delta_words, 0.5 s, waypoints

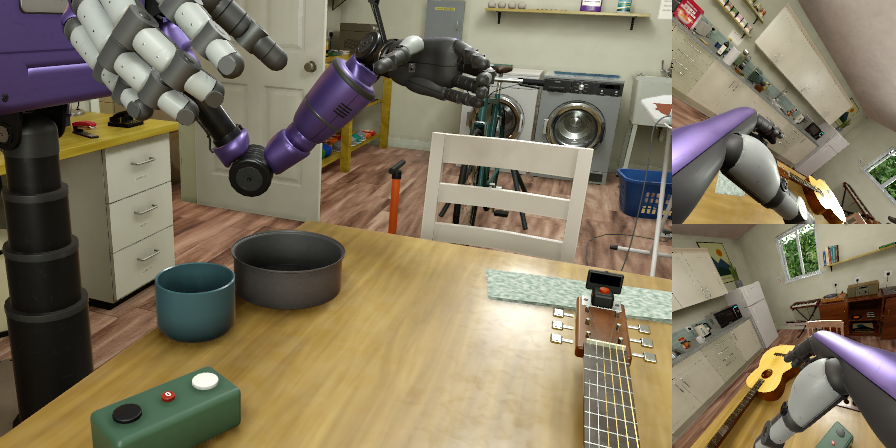R -89 46 644, 77 62 -11, -14 0 -99, 168, tips 26 -19 216, 37 182 218, 7 183 219, -22 184 213, -49 181 180. L 195 92 1266, -19 12 -97, -98 4 20, 168, tips 26 18 216, 37 -182 218, 7 -183 219, -22 -184 213, -49 -181 180. Camera 488, 1 32 95, 100 -4 0

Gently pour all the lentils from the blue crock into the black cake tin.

R right 0 tipaway 0 L left 39 down 18 near 52 tipaway 2 cw 5 tipright 2
